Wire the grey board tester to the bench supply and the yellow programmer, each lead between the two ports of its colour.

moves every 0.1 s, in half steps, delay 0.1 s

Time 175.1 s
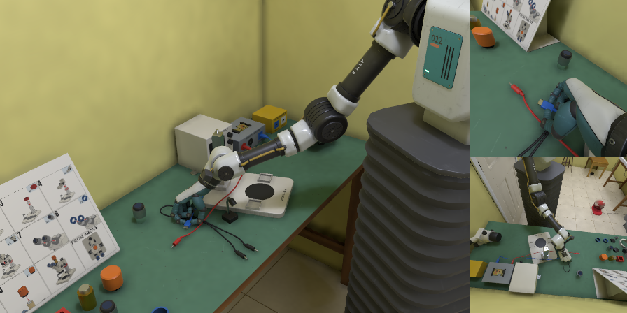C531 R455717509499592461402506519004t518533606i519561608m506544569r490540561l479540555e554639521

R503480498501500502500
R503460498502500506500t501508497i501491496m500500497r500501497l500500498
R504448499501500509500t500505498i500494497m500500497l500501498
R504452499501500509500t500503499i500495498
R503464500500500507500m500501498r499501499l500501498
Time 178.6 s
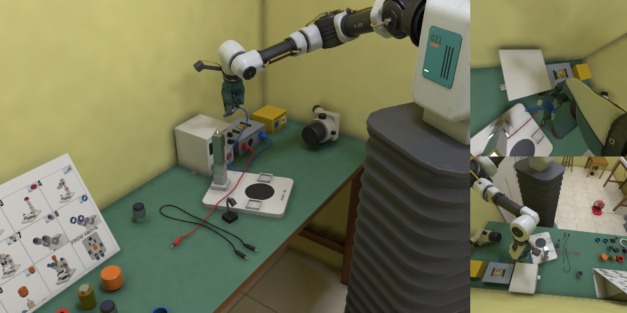C531 R489664582503595470496530595005t518533606i520560609m506546562r490543555l478542550e569596587

R569534549512534482500
R572536554513534484500
R575538557513534484500
R575542562514532488500
R574548563514530492500
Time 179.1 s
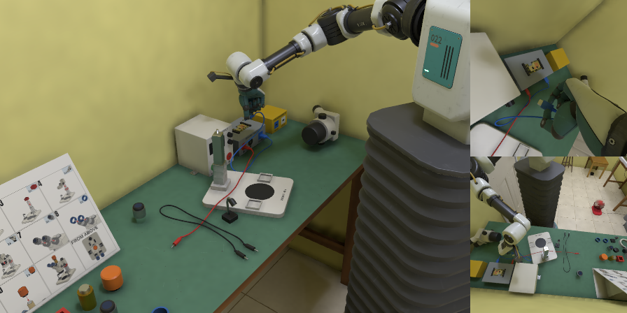C531 R506675597509597478528519594005t518533606i518560609m506546563r490543556l478542551e572594589

R568552569517528500500
R565556572519524506500
R561558572521520512500
R561558572524518517500t501513494i503487492
R561556572524516520500t501515492i503485490
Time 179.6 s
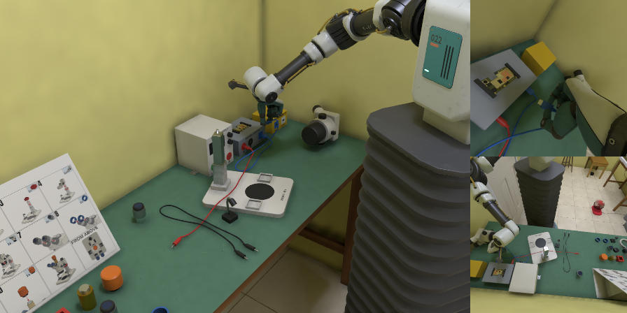C531 R522690616501600492548507588005t518533606i518560609m506546563r490543556l478542551e579597590

R562556574523516523500t502517491i503483489
R562554574524514524500t502519489i501481486
R563550573524514524500t503521488i503479485
R557542563521512522500t503524485i505477483
R546534548515510518500
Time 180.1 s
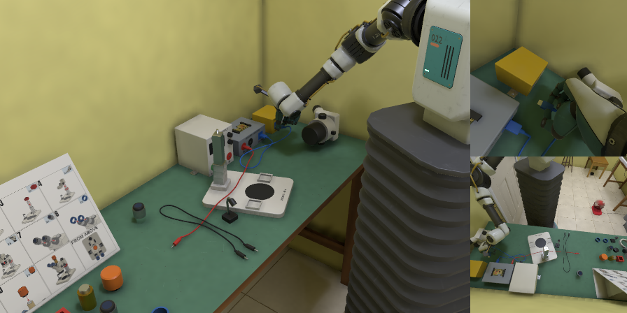C531 R538705638480597514559500581005t518533606i518560609m506546563r490543556l478542551e593610586

R531524534512506514500
R521516522509504509500
R512508511506502505500t502520488i504480486
Rt502516491i503484489m500500498r500501499l500501499
R502496499t501511494i502488492
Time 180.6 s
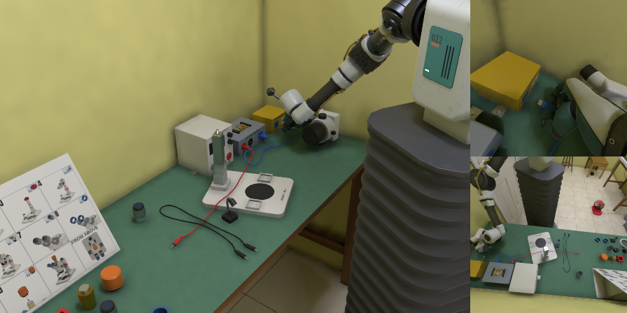C531 R543710644474594521562500579005t518533606i518560609m506546562r490544556l478542550e596615583

R499494498m500500499r500500499
Rm500500501r500499500l500499500
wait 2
R498494497
R497494495
R497494495
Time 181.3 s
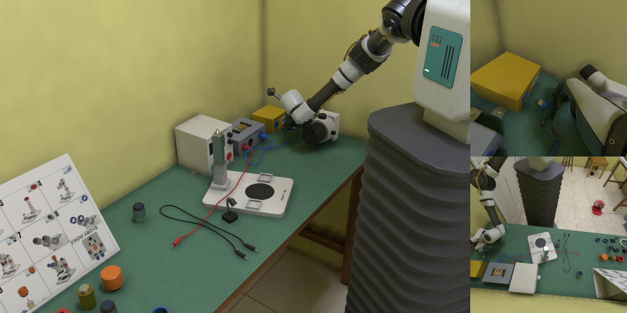C531 R543710644474594521562500579005t518533606i518560609m506546562r490543555l478542550e596615583

hold
hold
R494496502
R489496508499500498500
R482496513
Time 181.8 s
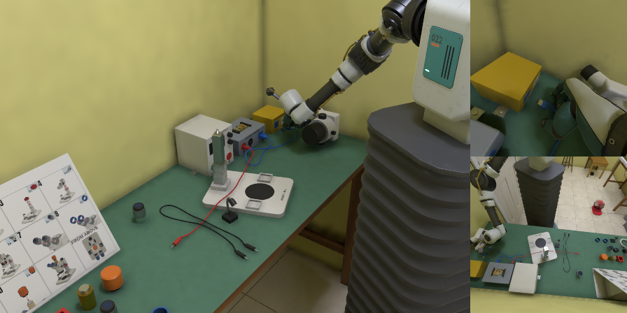C531 R541710645474594521562500579005t518533606i518560609m506546562r490543555l478542550e595616582

R479494515498500497500
R480494514
R485496510500500497500
R491496504
hold
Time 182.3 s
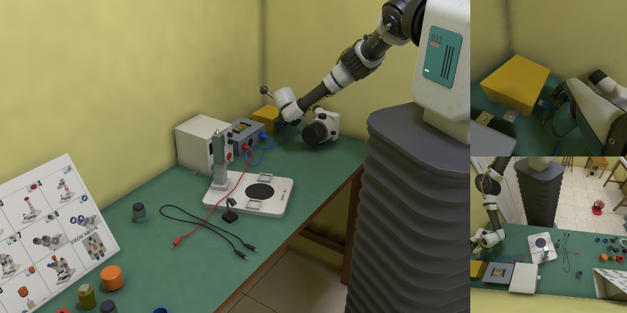C531 R537710648476595520562499579005t518533606i518560609m506546562r490543555l478542550e589620579

hold
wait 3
R499494498499500498500
R497494500
R496494501
R494496502
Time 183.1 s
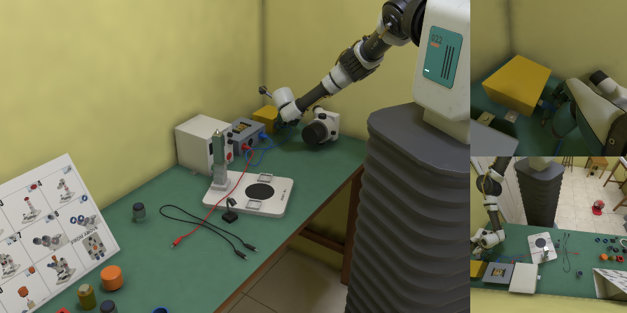C531 R536710648477595519562499579005t518533606i518560609m506546562r490543555l478542550e588620578

R494496502
R494494502500498500500
Rt501513494i503485491l501500501
Rt502516492i504483489
R493494497t502518490i503481487
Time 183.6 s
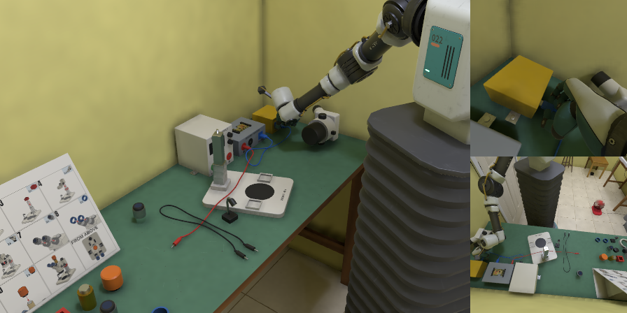C531 R536710649477595519561499579005t517533606i520560609m506546562r490543555l478542550e586621577

R493494497t503520489i503479486
Rt503522487i505477484
Rt503523486i505477483
hold
Rt503523485
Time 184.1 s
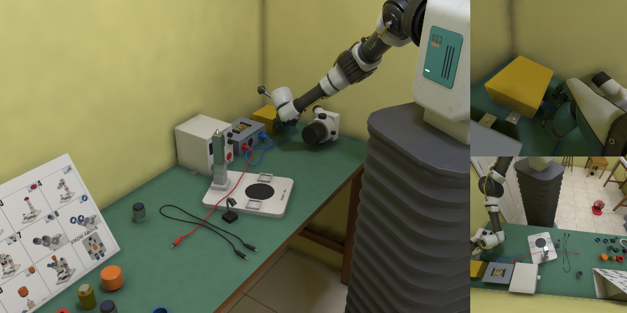C531 R536710649477595519561499579005t517533606i518561609m506546562r490543555l478542551e586621577

hold
hold
R494492499500500500500t504527482i506474479
R490492502498502501500t504528481i506473478
R485492506497506502500t504528480
R483490504496506505500
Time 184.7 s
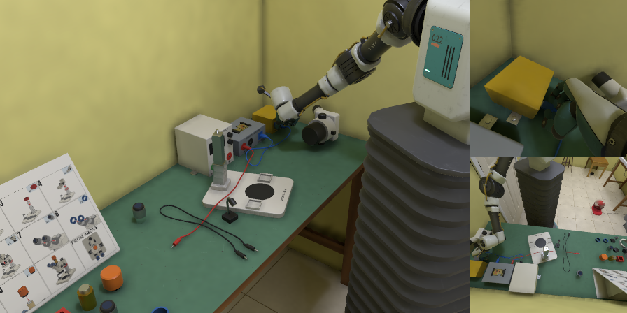C531 R535710650477596518563501577005t515534606i518561609m506546562r490543555l478542551e584622576

R482490503496506505500i506472477
R481490504496506505500t507527481
R481490504
R482490503497504502500
R481488504498502504500
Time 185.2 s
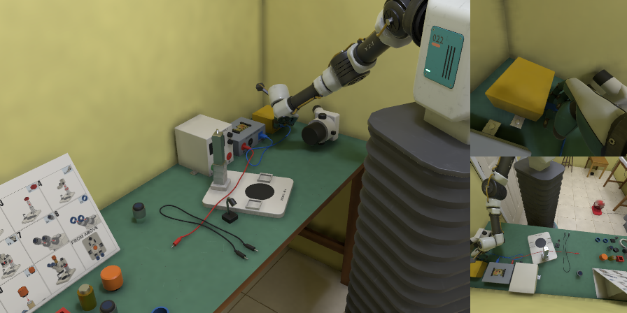C531 R534710651476596517568504574004t513535606i518562609m506546562r490543555l478542551e579622575

R479488505
hold
hold
hold
R482488505
hold
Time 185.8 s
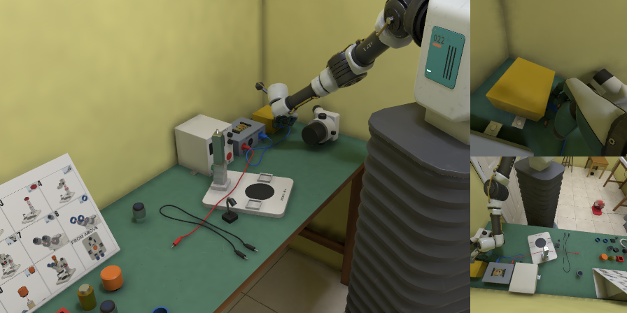C531 R534710651475595516569506573004t512535606i518562609m506546562r490543555l478542551e577623574

hold
hold
R482488505
hold
hold
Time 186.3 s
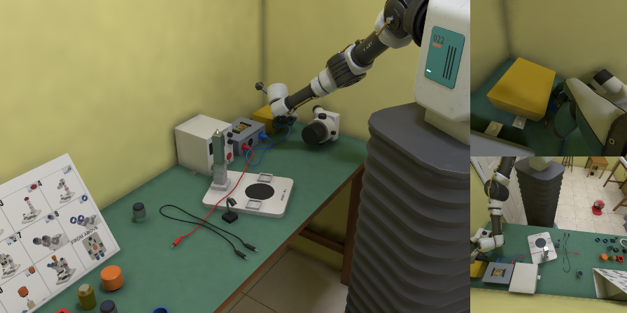C531 R533710651475595516569506573004t512535606i518562609m506546562r490543555l478542551e576623573

R483490504
hold
hold
R496494498500496500500
R494492499501490502500
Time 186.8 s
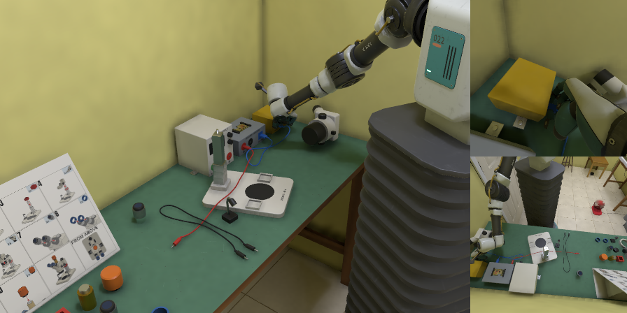C531 R533710652475595516569506573004t512535606i518562609m506546562r490543555l478542551e576623573

R498492497500488503500
R501492494500486503500
R503492493
R504494492500494500500
R504494492500496500500t507524483i505474481
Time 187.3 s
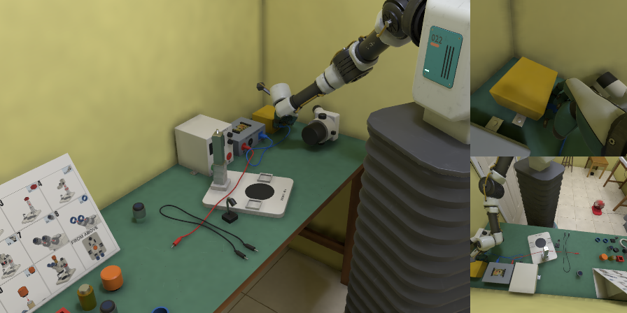C531 R533710651473595514563506578004t514534606i519561609m506546562r490543555l478542551e583620577

Rt505520487i504478485m500500499r500501499l500501499
Rt504516490i503481489
Rt504519488i504480487
Rt504522486i504477485m500500501l500500501
Rt505524483i506475482r500499501
Rt505526480i506473479
Rt502515491i502485491
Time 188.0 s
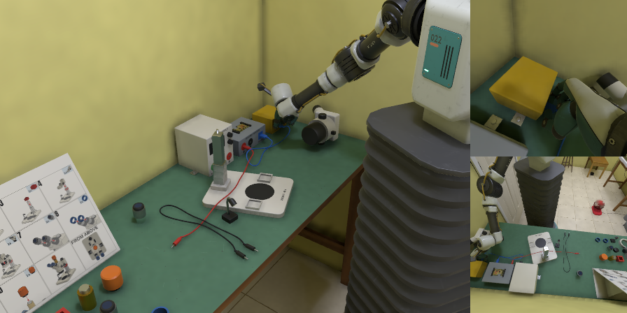C531 R534710651473595514561506579005t516534607i518561609m506546562r490543555l478543550e585620578

Rt499500500i499500500m500500499r500501499l500500499
Rt500498500i500502500
Rt500495500i500504500
Rt500496500i500504499
R500494497i500503500m500500501l500500501
Rt501499500i500501500m500499505r500498504l501498503
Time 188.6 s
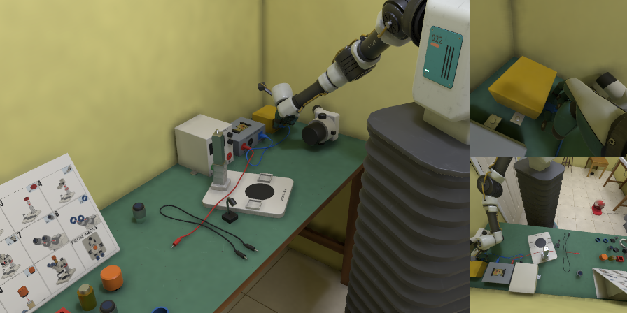C531 R534710651473595514561506579011t515529607i518565608m506546561r490544555l477543550e585620578

Rt502500500m500500507r500497507l501497506
R500488497i500499499m500499508r500498504l501498506
R504480495m500499507r500499506l501499503
R510464493r500499505l501500502
R516446488m500499503l500500502
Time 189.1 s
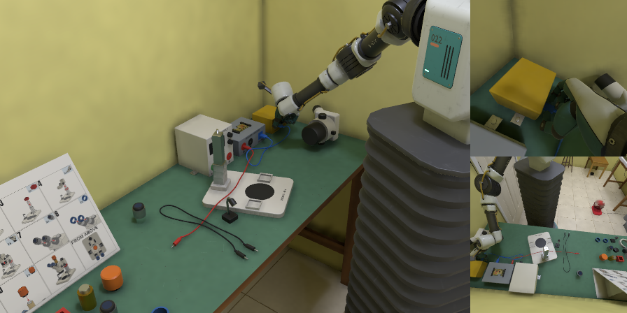C531 R534708651472595514561506579011t517529607i518565608m506544572r490541563l478540556e586618580

R520440486m500500502l500500502
R517452486r500500501l500500502
R512468489
R504482492
hold
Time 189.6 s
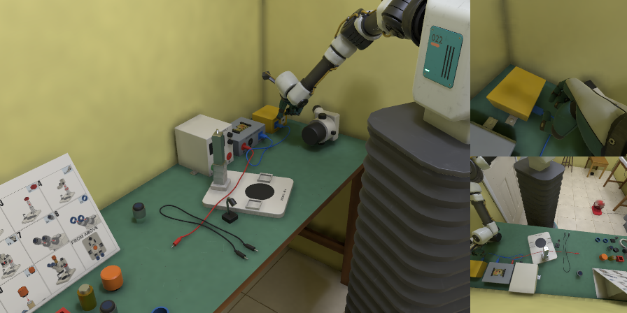C531 R538698648472595514561506579011t517529607i518565608m506544574r490540566l478539559e590597592

hold
hold
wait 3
R503494498
hold
hold
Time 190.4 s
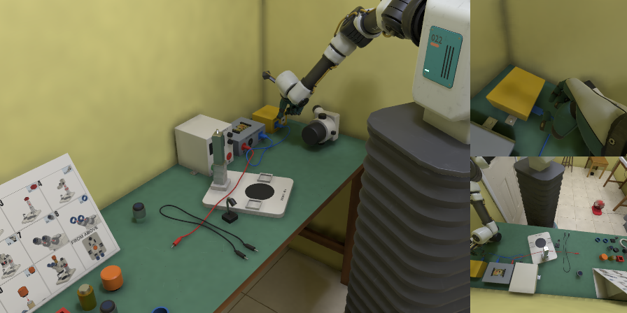C531 R538698648473595514561506579011t517529607i518565608m506544574r490540566l478540559e590597592

hold
R491488491502500499500t501501499i500499499
R478478483505500497500t501505498i501495498m500500498r500500499l501500499
R459464470510500493500t500502499i500498499m499500500r499500500l501500500
R445452460513500491500t501505498i501495498m500500498r500500498l500500499
R432440452515500490500t500498501i500501501m500500501r500500501l500500501
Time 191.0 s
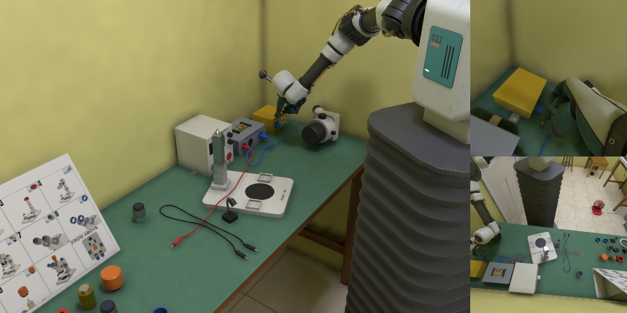C531 R533694645475595518561501579006t518532605i518562606m506544573r490540565l479540559e586595592

R430434449516498491500r500500501
R433430447516498491500
R438428446514498492500i499501501
R443428447513498494500
R452432453514498495500
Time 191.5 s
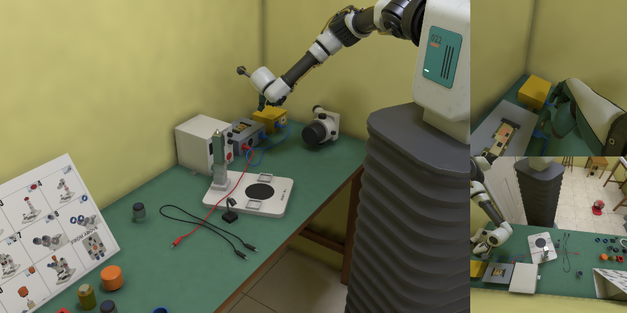C531 R518680634482594529560487579008t518530606i518563607m506544574r490540566l479539560e580596591

R467448467509498496500
R479466478506498498500
R492482489
hold
hold
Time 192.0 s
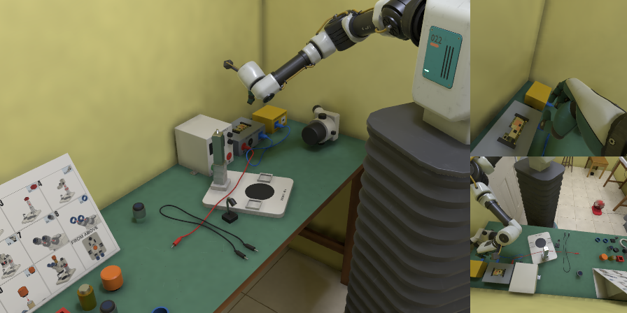C531 R510669627484592535558480579008t518530606i518563608m506544574r490540566l479539560e578598589

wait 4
R502496499
hold
hold
R500496497
hold
hold
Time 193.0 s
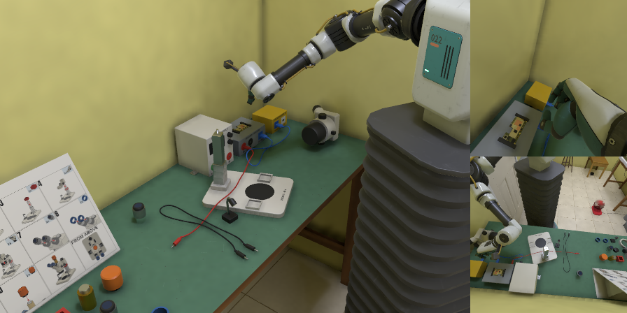C531 R510669627484592535558480579008t518530606i518563608m506544574r490540566l479539560e578599589

hold
R498496497500498500500
R491498494500496503500
R483500493498490504500
R475500488496486508500
R467500484495482511500
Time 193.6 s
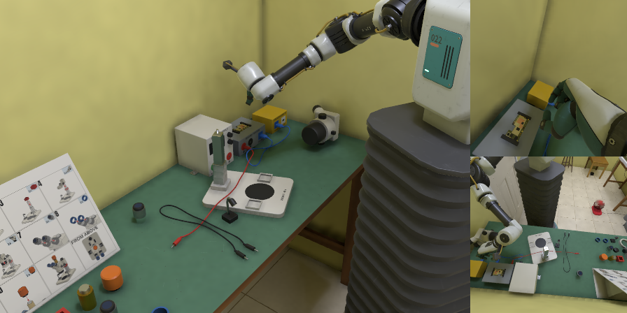C531 R507670626480592534555482581008t518530606i518563608m506544574r490540566l479539560e578600588

R459500480495478511500
R453500475494472512500
R447498469493468515500
R439496462493464517500
R435496453493460517500
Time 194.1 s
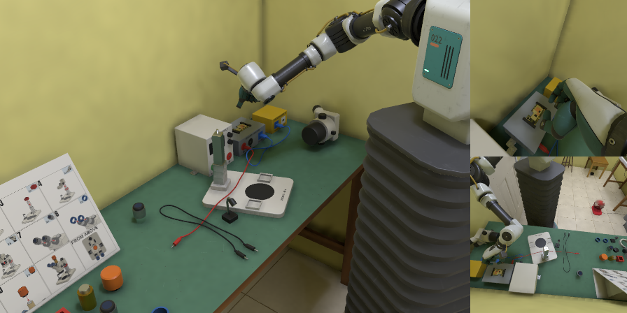C531 R496671621466591524539491591008t518530606i518563608m506544574r490540566l479539560e578599589

R433494442491456519500
R431490433491452519500
R431486423491448519500
R432482411492444520500
R434474400495438521500
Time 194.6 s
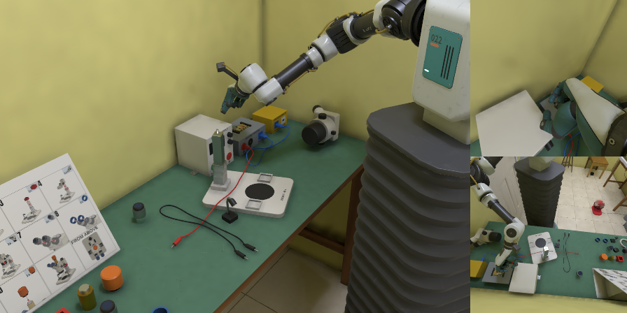C531 R479670605448585500502502600008t518530606i518563608m506544574r490540566l479539560e579600589

R439466386498432521500
R447456373503426522500
R454446359510420525500
R467440349520416525500
R483438343528412526500
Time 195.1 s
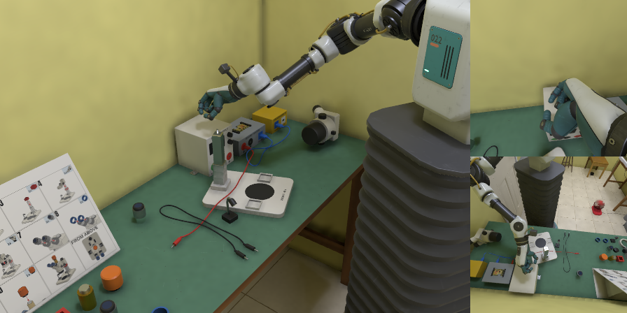C531 R463659571445575464439493579008t518530606i518563608m506544574r490540566l479539560e580601588

R501444348534414527500
R517452354534418527500
R531460353531420527500
R545464356528422522500
R558468356522422517500
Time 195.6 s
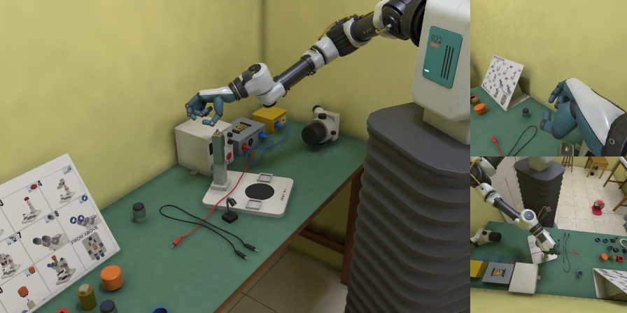C531 R466648537457576451409464522008t518530606i518563608m506544574r490540566l479539560e579603587

R568472364515428511500
R574476379511434502500
R580482395509440496500
R578492416510448490500
R576498434514456488500
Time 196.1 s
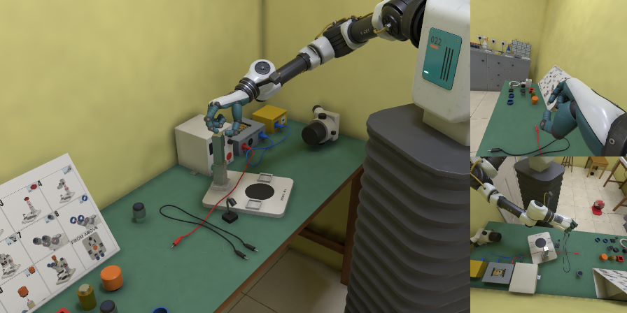C531 R485642506484581443417458463008t518530606i518563608m506544574r490540566l479539560e576603587

R570504451520462486500
R565510467521466485500
R554514479522472487500
R546514489524478488500
R539514497525482490500
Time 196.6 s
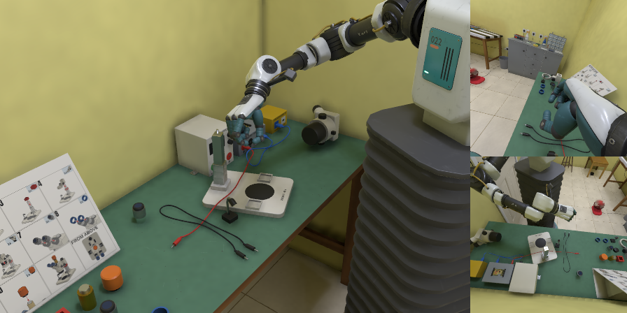C531 R503645496510589456430474433008t518530606i518563608m506544574r490540566l479539560e573605585

R533514501523486491500
R525512504521490492500
R519510506518494495500
R515508507515496494500
R511504505512496496500
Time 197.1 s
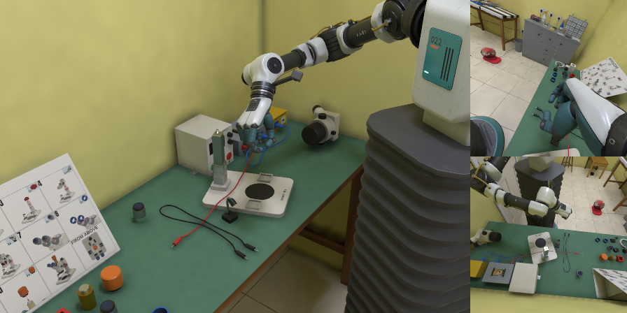C531 R512650498521595477437494422008t518530606i518563608m506544574r490540566l479539560e571606584

R507502503508498497500
hold
hold
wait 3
R499498496
hold
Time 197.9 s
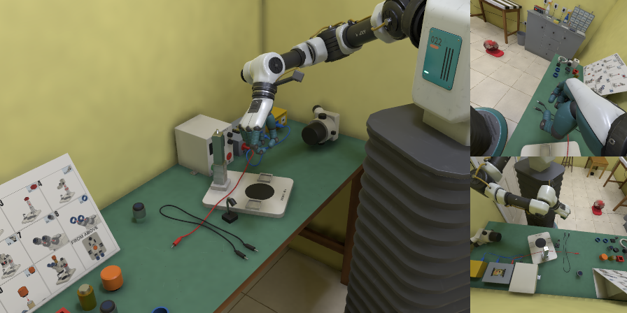C531 R513650499523596481438499421008t518530606i518563608m506544574r490540566l479539560e570607583

hold
hold
R494510495
R487526492499502498500
R474552484497506495500
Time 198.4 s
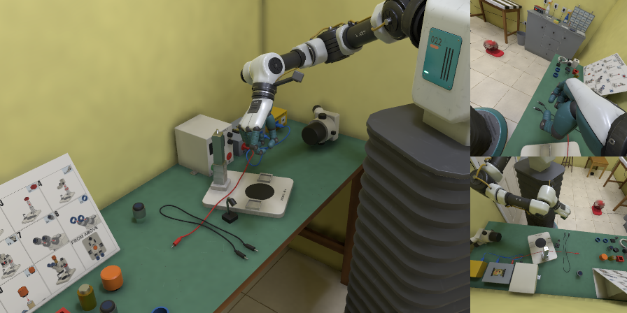C531 R512652499523596481438499421008t518530606i518563608m506544574r490540566l479539560e571612580

R462576478496508491500
R454592469496506488500
R449598465498506487500
R447600459498506487500
R447600456500508486500
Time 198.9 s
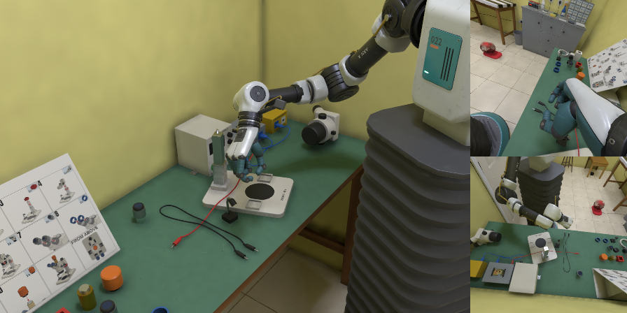C531 R503670493529593477434502425008t518530606i518563608m506544574r490540566l479539560e571632562

R449600455501508487500
R451598454504508488500
R455594453505508489500
R462582456504508492500
R475560468504508495500
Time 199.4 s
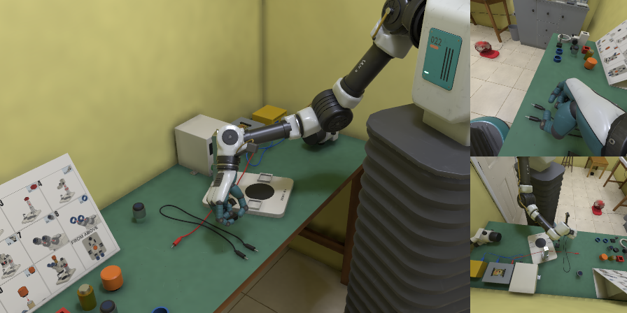C531 R491696482539588475431511429008t518530606i518563608m506544574r490540566l479540560e560641536

R485536482503506498500
R494516492
hold
hold
R500496500500500500500
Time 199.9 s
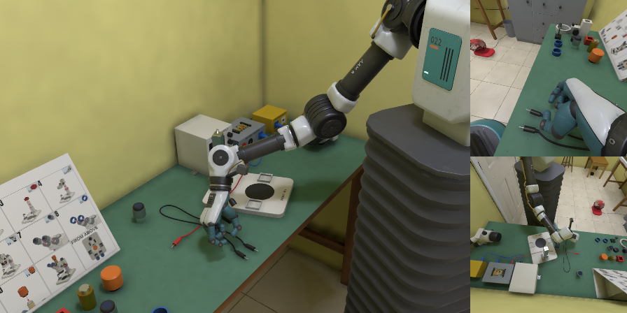C531 R487705477541588475429514431008t518530606i518563608m506544574r490540566l479540560e555640527

hold
R502496499
hold
R504498499
R508504497
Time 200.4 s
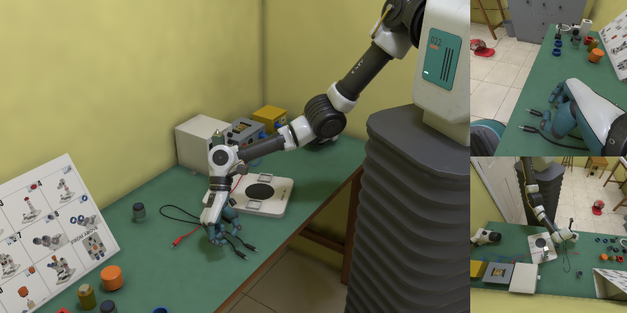C531 R487705477541588475429514431008t518530606i518563608m506544574r490540566l479540560e555640527

R514514495
R523526491
R531534488498498501500
R530536486
R522534489e502498486
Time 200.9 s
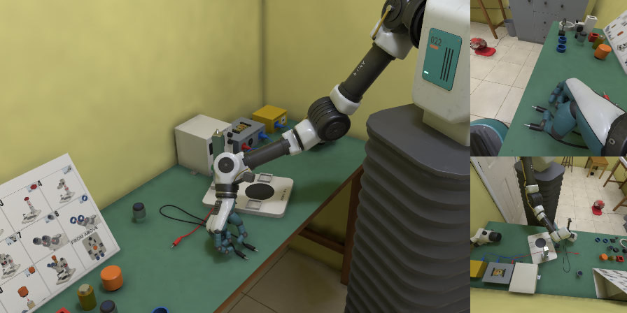C531 R492713475541588475429513431008t518530606i518563608m506544574r490540566l479540560e558642526

R513526494
R504516499
R502508499
hold
Rt499501500
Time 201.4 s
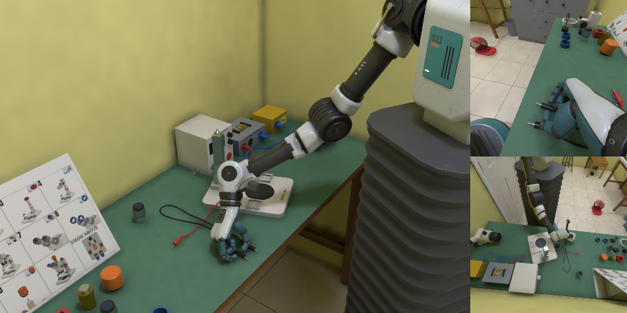C531 R493717474541588475429513431008t518530606i518563607m506544574r490540566l479540560e557641524

hold
hold
hold
hold
Ri500502500
R503502500502500499500
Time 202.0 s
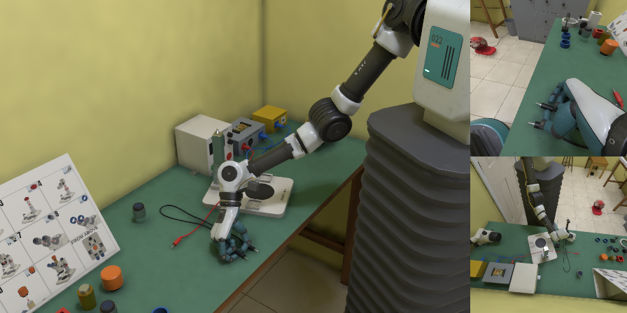C531 R493717474541588475429513431008t518531606i518563607m506544574r490540566l479540560e558641524

R503502500502500496500t498500500i500502501
R503502500504500495500
hold
R504502499503500498500i499501502
Ri499502502
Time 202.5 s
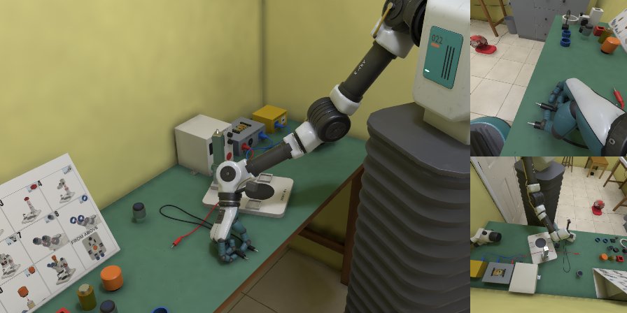C531 R493717474543587476429516431008t517531606i518563607m506544574r490540566l479540560e556640523

hold
Rt500500501i499502502
hold
Rt501505500i500497501
Ri500496501
